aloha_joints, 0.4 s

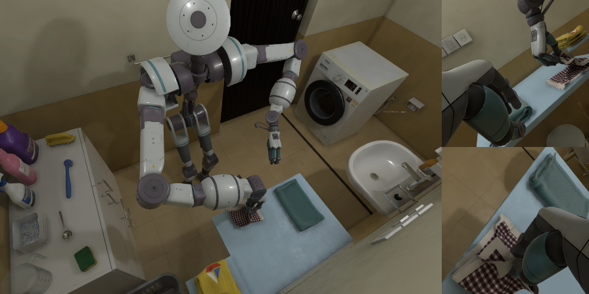R joints 93 31 -101 101 -111 63 167, 631 -30 883, 13 -46 -88, 12 89 -44, 0, tips 17 47 153, 30 61 154, 6 63 155. L joints 27 85 -61 133 -50 -28 113, 467 265 913, 46 -25 -85, -76 39 -52, 24, tips 21 -36 153, 30 -80 154, 6 -81 154. Torso joints 534. Base. Camera 851 -450 2055, -45 36 -82, 55 83 6
[0.474, 1.484, -1.073, 2.325, -0.874, -0.491, 1.967, 0.20, 0.021, -0.036, 0.153, 0.030, -0.080, 0.154, 0.006, -0.081, 0.154, 1.623, 0.542, -1.767, 1.766, -1.940, 1.101, 2.919, 0.00, 0.017, 0.047, 0.153, 0.030, 0.061, 0.154, 0.006, 0.063, 0.155, 0.534, 0.000, 0.000, 0.000]

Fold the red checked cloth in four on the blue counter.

[0.472, 1.484, -1.072, 2.323, -0.881, -0.489, 1.975, 0.20, 0.021, -0.036, 0.153, 0.030, -0.081, 0.154, 0.006, -0.081, 0.154, 1.633, 0.386, -1.818, 1.655, -1.955, 1.251, 2.961, 0.00, 0.023, 0.062, 0.148, 0.030, 0.051, 0.150, 0.007, 0.056, 0.152, 0.534, 0.000, 0.000, 0.000]
